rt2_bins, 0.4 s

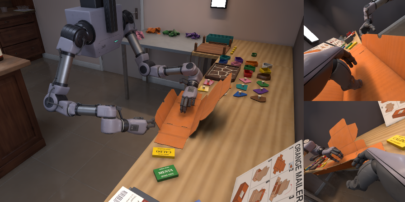R 433 -200 865, -5 93 -37, 100 6 0, 47, tips 15 15 125, 23 78 126, 5 78 125, -11 40 66, -27 37 60. L 564 10 848, 4 -33 -94, -9 94 -33, 47, tips 15 -15 124, 23 -78 125, 5 -78 125, -11 -40 66, -27 -38 59. Base. Camera 900 -1032 1551, -40 76 -51, 89 46 0

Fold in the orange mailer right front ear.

0 165 153 129 128 128 128 129 128 128 128 128 128 128 128 128 128 128 128 128 128 128 128 128 128 128 128 128 128 113 128 127 127 128 128 128 128 128 128 128 128 128 128 128 128 128 128 128
